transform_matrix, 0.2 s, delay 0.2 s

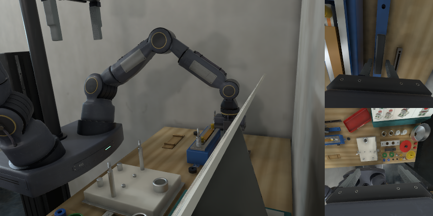R 360 -182 478, 0 0 -100, 0 -100 0, 110. L 595 285 44, 0 0 -100, 100 -1 0, 38. Base. Camera 764 -595 445, -44 86 -26, 90 44 -7
right matrix: 1.000 0.000 -0.002 0.360 0.000 -1.000 -0.001 -0.182 -0.002 0.001 -1.000 0.478; gripper: 0.110
left matrix: 0.008 1.000 0.004 0.595 1.000 -0.008 -0.003 0.285 -0.003 0.004 -1.000 0.044; gripper: 0.038
base: 0.000 0.000 0.000

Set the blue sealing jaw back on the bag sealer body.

right matrix: 1.000 0.000 -0.001 0.360 0.000 -1.000 -0.001 -0.182 -0.001 0.001 -1.000 0.478
left matrix: 0.008 1.000 0.004 0.595 1.000 -0.008 -0.003 0.285 -0.003 0.004 -1.000 0.043; gripper: 0.013
